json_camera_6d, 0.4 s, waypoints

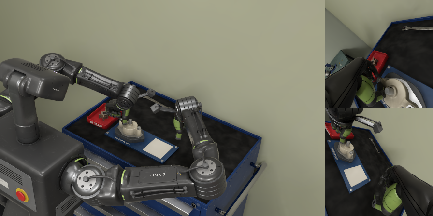R 57 94 1582, -6 81 58, 5 -58 81, 10, tips 17 29 107, 18 64 108, 6 44 74, -10 40 66, -21 39 60. L -167 52 1763, -6 80 59, 47 55 -69, 7, tips 18 -31 106, 18 -63 108, 7 -43 74, -10 -40 66, -21 -39 59. Base. Camera 2111, 6 -80 -59
{"right": {"position": [0.057, 0.094, 1.582], "rotation": [-0.997, -0.078, 0.004, 0.048, -0.583, 0.811], "gripper": 0.010, "thumb": [0.017, 0.029, 0.107], "index": [0.018, 0.064, 0.108], "middle": [0.006, 0.044, 0.074], "ring": [-0.010, 0.040, 0.066], "little": [-0.021, 0.039, 0.060]}, "left": {"position": [-0.167, 0.052, 1.763], "rotation": [0.881, -0.235, 0.412, 0.470, 0.547, -0.693], "gripper": 0.007, "thumb": [0.018, -0.031, 0.106], "index": [0.018, -0.063, 0.108], "middle": [0.007, -0.043, 0.074], "ring": [-0.010, -0.040, 0.066], "little": [-0.021, -0.039, 0.059]}, "base": [0.000, 0.000, 0.000]}

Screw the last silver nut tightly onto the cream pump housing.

{"right": {"position": [0.057, 0.094, 1.582], "rotation": [-0.997, -0.078, 0.004, 0.048, -0.583, 0.811], "gripper": 0.009, "thumb": [0.017, 0.029, 0.107], "index": [0.018, 0.064, 0.108], "middle": [0.006, 0.044, 0.074], "ring": [-0.010, 0.040, 0.066], "little": [-0.021, 0.040, 0.059]}, "left": {"position": [-0.167, 0.053, 1.763], "rotation": [0.846, -0.278, 0.455, 0.530, 0.529, -0.663], "gripper": 0.000, "thumb": [0.018, -0.038, 0.104], "index": [0.019, -0.054, 0.105], "middle": [0.006, -0.044, 0.074], "ring": [-0.010, -0.041, 0.065], "little": [-0.021, -0.039, 0.058]}, "base": [0.000, 0.000, 0.000]}
